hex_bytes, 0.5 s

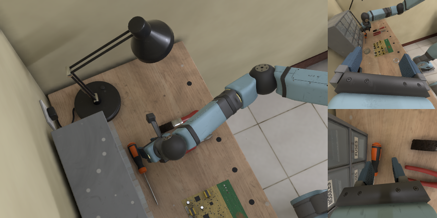R -93 1409 450, -48 84 26, 74 22 64, 46. L 276 1216 -61, -27 22 94, 89 42 16, 94. Camera 1489, -3 92 39, 100 3 0

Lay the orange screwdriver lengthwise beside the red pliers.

8366E98C16D78A9B1D83A8008007FF800800800000
